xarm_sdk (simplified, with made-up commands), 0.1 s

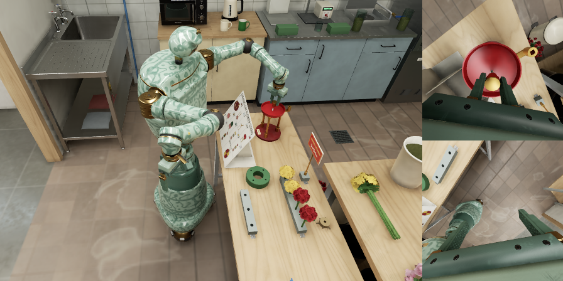R 332 -485 1242, 0 0 -100, 0 -100 0, 110. L 435 425 1054, 0 3 -100, 99 -16 -1, 30. Base. Camera 782 -1029 2118, -34 63 -70, 87 49 2
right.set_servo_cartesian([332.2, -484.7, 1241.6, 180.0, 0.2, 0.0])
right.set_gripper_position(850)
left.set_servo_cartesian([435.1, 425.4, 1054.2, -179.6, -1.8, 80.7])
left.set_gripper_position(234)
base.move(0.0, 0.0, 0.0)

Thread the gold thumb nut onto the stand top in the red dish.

right.set_servo_cartesian([332.2, -484.6, 1241.7, 180.0, 0.2, 0.0])
left.set_servo_cartesian([433.7, 425.2, 1041.3, -179.7, -1.7, 80.6])
left.set_gripper_position(0)
